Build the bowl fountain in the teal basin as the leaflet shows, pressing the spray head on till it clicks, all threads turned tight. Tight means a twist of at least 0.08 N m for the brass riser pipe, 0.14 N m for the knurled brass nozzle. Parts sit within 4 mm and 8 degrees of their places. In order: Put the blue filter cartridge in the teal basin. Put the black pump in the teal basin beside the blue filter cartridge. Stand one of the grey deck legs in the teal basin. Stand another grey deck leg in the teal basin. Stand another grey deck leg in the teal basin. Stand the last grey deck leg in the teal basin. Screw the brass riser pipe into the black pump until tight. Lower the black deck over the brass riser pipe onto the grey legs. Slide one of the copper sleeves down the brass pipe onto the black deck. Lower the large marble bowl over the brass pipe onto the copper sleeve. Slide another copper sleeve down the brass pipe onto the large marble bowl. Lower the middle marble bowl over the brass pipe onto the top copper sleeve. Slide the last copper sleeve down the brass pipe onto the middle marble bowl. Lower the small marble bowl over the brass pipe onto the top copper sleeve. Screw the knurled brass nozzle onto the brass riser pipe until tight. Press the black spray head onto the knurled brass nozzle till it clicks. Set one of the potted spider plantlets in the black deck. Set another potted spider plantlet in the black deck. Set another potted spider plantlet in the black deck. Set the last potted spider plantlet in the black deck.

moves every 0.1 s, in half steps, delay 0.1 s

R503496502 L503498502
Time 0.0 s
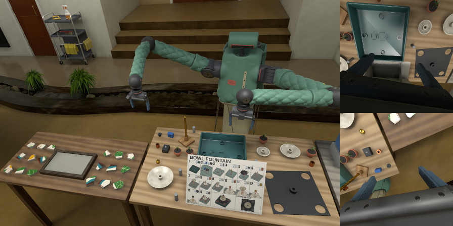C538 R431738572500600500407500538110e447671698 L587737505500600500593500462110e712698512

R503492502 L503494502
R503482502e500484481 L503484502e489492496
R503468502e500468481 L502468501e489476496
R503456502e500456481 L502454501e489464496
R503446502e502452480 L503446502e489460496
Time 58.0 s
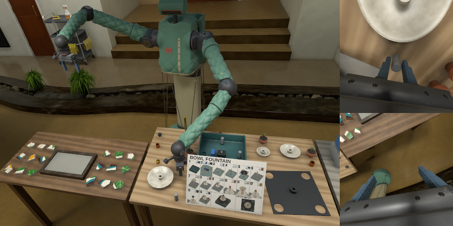C538 R310684627500600500407500538110e326616754 L492808484500600500496500600021e578702564

hold
hold
L503498502500500500490
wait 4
L503476502
L503450502
L509414505
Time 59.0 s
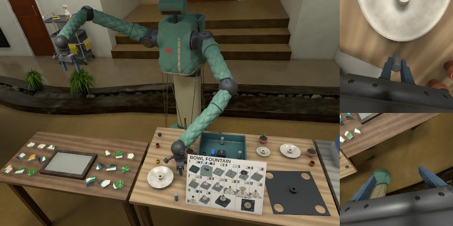C538 R310684627500600500407500538110e326616754 L493806484500600500496500600021e579702564

L513390513
L530376527e543438498
L545386543
L566404557
L583426572
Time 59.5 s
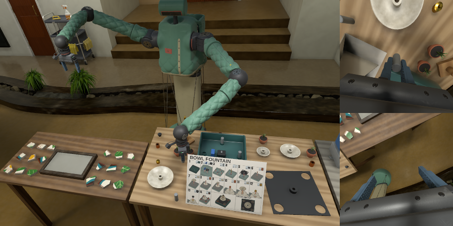C538 R310684627500600500407500538110e326617754 L499779491500600499496501600021e594687565

L596460585
L597490587
L597524587e587504542
L590548583e573512541
L578572572e555524533
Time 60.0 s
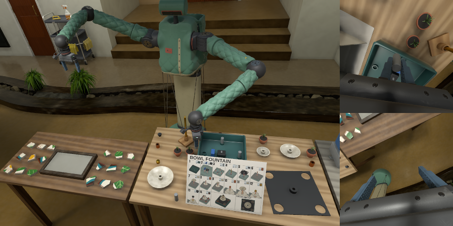C538 R310683627500600500407500538110e326617754 L523775512500600499496501600021e623681576

L566586557e535530523
L546588541
L528574523
L512556514
L508534507
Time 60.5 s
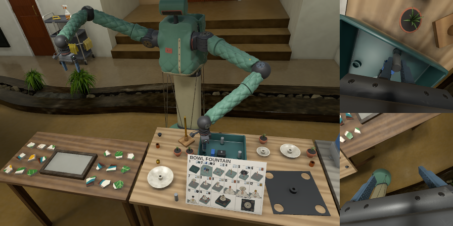C538 R310683627500600500407500538110e326616754 L535796523500600500496500600021e634687583

L502514504
hold
hold
hold
hold
hold
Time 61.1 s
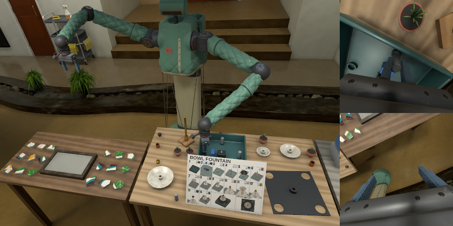C538 R310684627500600500407500538110e326617754 L536799524500600500496500600021e634689583

hold
hold
R502496504
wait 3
L502508501
L502518501
L502522501
L502518501
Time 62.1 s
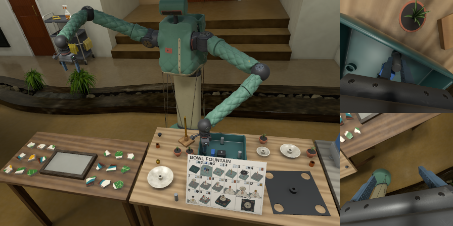C538 R310684627500600500407500538110e326617754 L536802524500600500496500600021e633690583

L501516503
L501514503
hold
hold
hold
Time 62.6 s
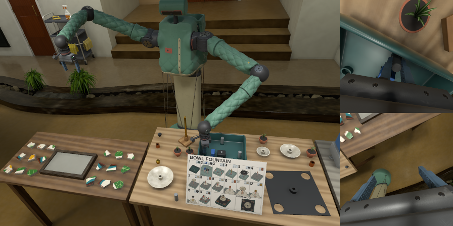C538 R310683627500600500407500538110e326617754 L536805524500600500496500600021e632692582

L502498501498500499512
hold
L502498501500500500500
hold
hold
hold
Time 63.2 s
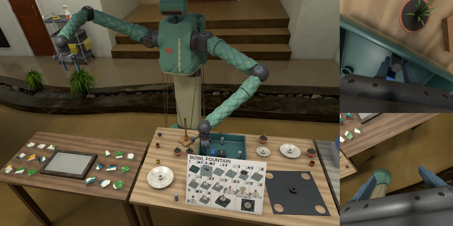C538 R310684627500600500407500538110e326617754 L536805524501600500496500600033e632692582

L503476502
L502452501500498500500
L500418500499494502500e506472501
L498394499501490503511e513462505
L493376491499484506500e511460504
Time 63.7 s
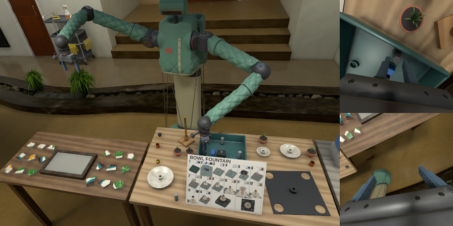C538 R310683627500600500407500538110e326616754 L536794523500600499493501600033e635688584

L488370486499478509500e508460502
L481370477499472509500
L475374467499470509500
L470382457498468511500
L463386445496464511500
